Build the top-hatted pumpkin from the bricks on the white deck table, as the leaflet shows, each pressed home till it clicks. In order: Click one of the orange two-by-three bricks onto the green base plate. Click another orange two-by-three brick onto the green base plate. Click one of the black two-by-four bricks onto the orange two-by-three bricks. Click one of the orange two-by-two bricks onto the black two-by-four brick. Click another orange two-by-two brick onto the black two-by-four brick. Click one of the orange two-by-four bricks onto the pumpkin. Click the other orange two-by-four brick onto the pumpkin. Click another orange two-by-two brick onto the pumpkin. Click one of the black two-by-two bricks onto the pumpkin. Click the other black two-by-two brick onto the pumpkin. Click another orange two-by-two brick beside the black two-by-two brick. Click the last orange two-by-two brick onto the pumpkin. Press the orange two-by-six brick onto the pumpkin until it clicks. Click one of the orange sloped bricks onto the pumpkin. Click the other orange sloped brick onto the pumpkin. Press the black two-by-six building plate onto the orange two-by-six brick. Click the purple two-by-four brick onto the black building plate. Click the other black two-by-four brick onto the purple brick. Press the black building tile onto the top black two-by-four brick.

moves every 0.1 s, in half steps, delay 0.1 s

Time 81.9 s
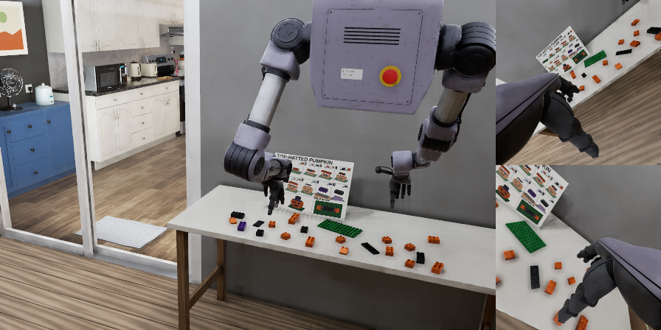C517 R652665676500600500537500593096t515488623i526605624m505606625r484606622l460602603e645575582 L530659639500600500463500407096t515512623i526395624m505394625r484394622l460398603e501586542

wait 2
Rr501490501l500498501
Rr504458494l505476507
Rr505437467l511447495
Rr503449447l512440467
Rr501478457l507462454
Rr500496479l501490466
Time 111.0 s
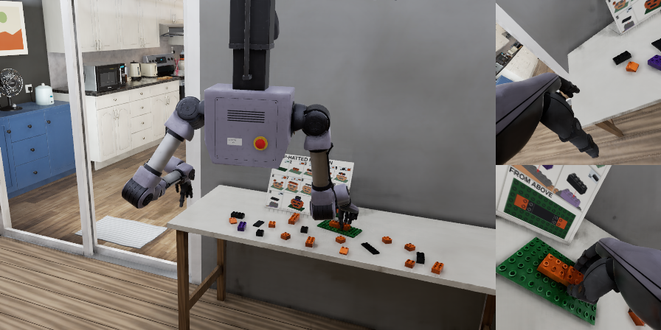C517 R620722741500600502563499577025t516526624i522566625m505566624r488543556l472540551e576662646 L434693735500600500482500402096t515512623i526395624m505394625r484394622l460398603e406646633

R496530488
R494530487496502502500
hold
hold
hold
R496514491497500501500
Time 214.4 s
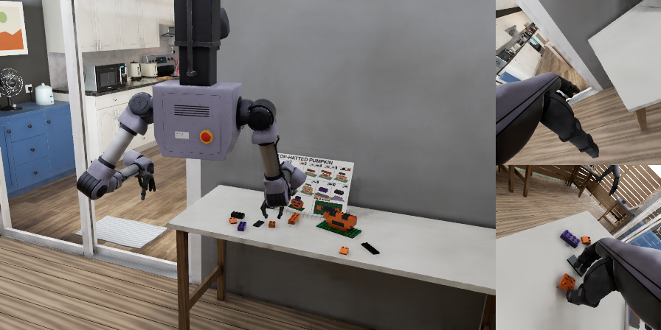C517 R536717747500600500401500516044t515517624i523577626m505576626r489540566l473538559e534660671 L387693753500600500482500402096t515512623i526395624m505394625r484394622l460398603e359646651

R498538499t500502500i500498500m500498500
R500530500500500500500t500505500i499494500m500494500
R500522500t500508500i499491500m500491500
R502512501t500510500i499490500m500490500
Rt500511500i499494500m500494500
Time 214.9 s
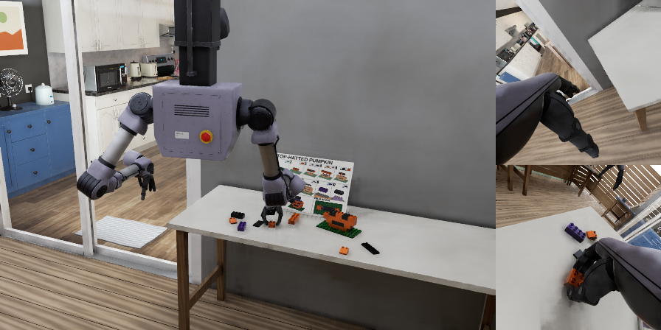C517 R535725747500600500401500516031t515523624i522569626m505569626r489540566l473538559e533660673 L387693753500600500482500402096t515512623i526395624m505394625r484394622l460398603e359646651

Rt500499500i500498500m500499500
Rt501512497i499493498m500493497r500500499l500500499
Rt503525491i499486495m500487494r500500497l500500497
Rt504535486i499482494m500483492
R500498500r500500497
R502490501500502500500t504534487i498481494m500482493r500500497l500500498
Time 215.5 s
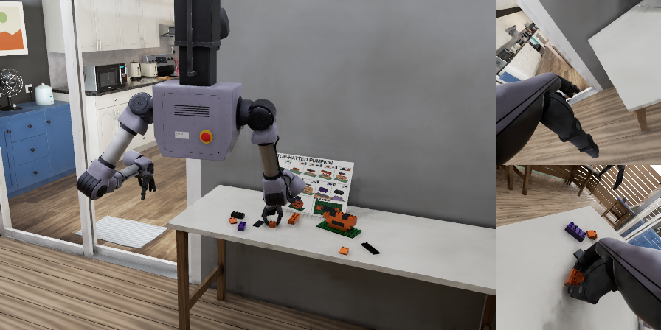C517 R535725747500600500401500516026t515526624i522566625m505566625r489540564l473538557e533660673 L387693753500600500482500402096t515512623i526395624m505394625r484394622l460398603e359646651

R506482501500508500500l500500498
R518472501500520500500r500500497l500500498
R533468503500534500500l500501498
R551468505500548500500m500483493r500501497l500501498
R563470507500558500500
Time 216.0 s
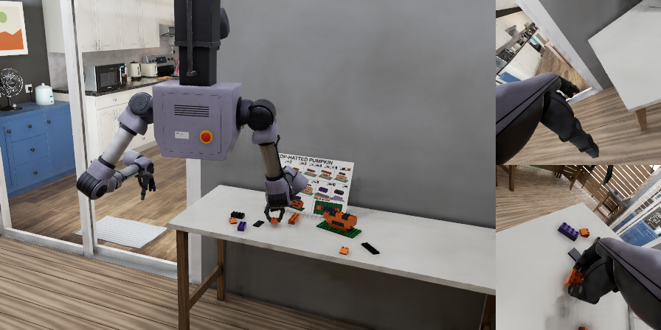C517 R539719747500600500405500531025t514526624i522566625m505566625r489540559l473538554e537660669 L387693753500600500482500402096t515512623i526395624m505394625r484394622l460398603e359646651

R569472509500564500500t504533487i499482494r500501498l500501498
R574474509502566501500
R575476507502566501500
R575476507500566500500t504532487m500484493r500501499l500501499
R574476509500568500500
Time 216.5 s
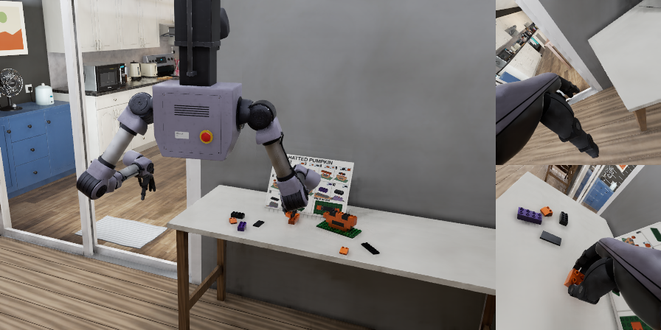C517 R558712749500600500438500578025t514526624i522566625m505566625r488541557l472539551e550656656 L387693753500600500482500402096t515512623i526395624m505394625r484394622l460398603e359646651

R574478509503568499500
R575478510501566498500
R575478510501566498500t504533487m500483493r500501500
R575478510501566498500
R575480507499566497500
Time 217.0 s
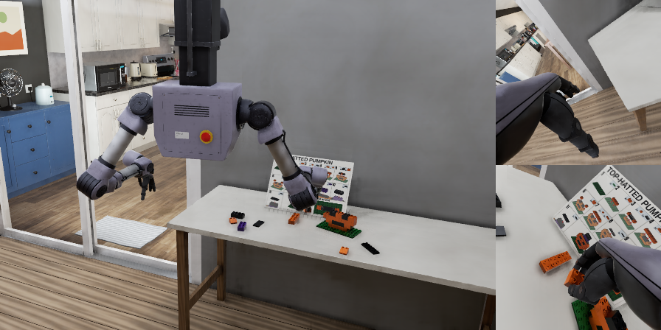C517 R578705752499600500496500600025t514526624i522566625m505566625r488543556l472540551e557653651 L387693753500600500482500402096t515512623i526395624m505394625r484394622l460398603e359646651

R574482509499564497500
R571484510499562497500
R560492508499552497500
R548500505499544497500
R528508503498528499500
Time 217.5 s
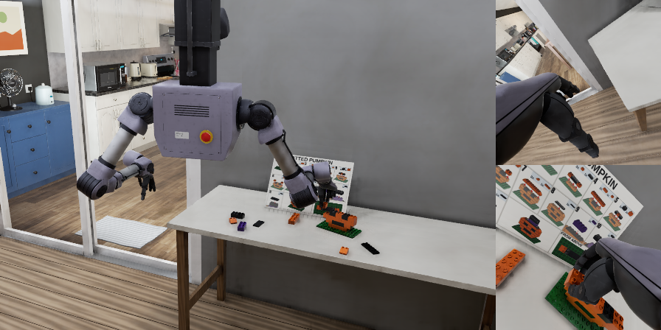C517 R597701754499600500550500587025t514526624i522566625m505566625r488543556l472540551e558652655 L387693753500600500482500402096t515512623i526395624m505394625r484394622l460398603e359646651

R513510501498514499500
hold
R502502501501502498500
hold
hold
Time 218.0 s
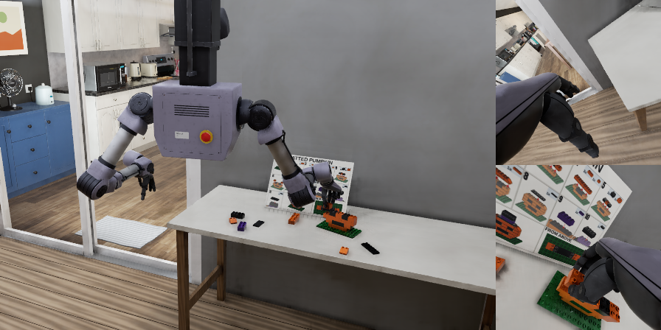C517 R601702754500600501562500579025t514526624i522566625m505566625r488543556l472540551e556653658 L387693753500600500482500402096t515512623i526395624m505394625r484394622l460398603e359646651

hold
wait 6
R501514498498502499500
R503528499
R502524501
R501514498
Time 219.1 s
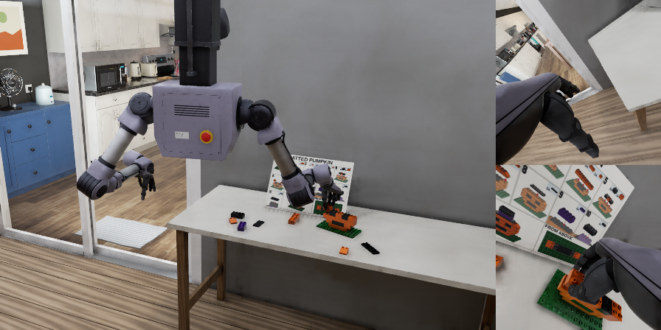C517 R602705754500600500562500578025t514526624i522566625m505566625r488543556l472540551e555654659 L387693753500600500482500402096t515512623i526395624m505394625r484394622l460398603e359646651

R502508497
R502508497
R500508500
R500508500
R499510497
